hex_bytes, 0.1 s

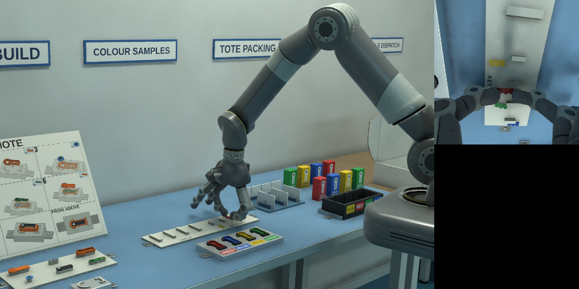R 51 581 1682, -4 100 4, -69 -6 72, 17, tips 0 -22 158, 30 116 164, 0 18 160, -30 116 164. Camera 605, 1 21 98, 100 -3 0

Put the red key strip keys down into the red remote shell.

8A178379681E80280FE9D800800800800800800800800800800800800
